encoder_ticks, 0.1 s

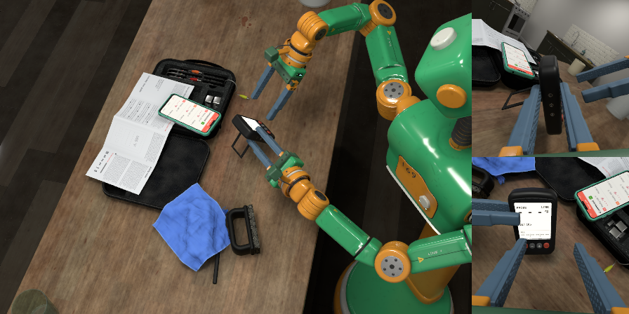R joints 77 118 -49 122 -73 77 9, 307 -365 1039, 57 3 -82, 4 -100 -1, 64. L joints 57 -14 -66 66 -88 22 -5, 360 -302 1018, 10 -99 -7, -77 -12 63, 25. Torso joints 755. Camera 672 398 2124, -19 -51 -84, -90 44 -7
2922,3385,1495,3440,1219,2919,2147,64,2698,1885,1292,2800,1050,2299,1987,25,755

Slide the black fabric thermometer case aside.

2886,3375,1516,3385,1178,2934,2195,55,2696,1885,1293,2801,1051,2298,1985,1,755
